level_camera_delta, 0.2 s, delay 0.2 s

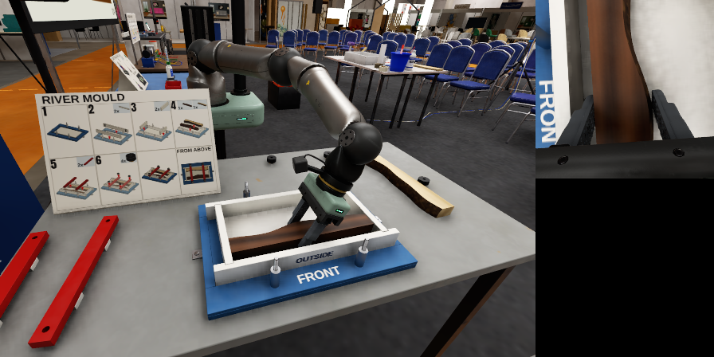R 78 389 401, -43 89 -12, -28 0 96, 55. Base. Camera 437, 1 53 85, 100 -3 0

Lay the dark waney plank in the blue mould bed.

R500509500500500500490 B500500500
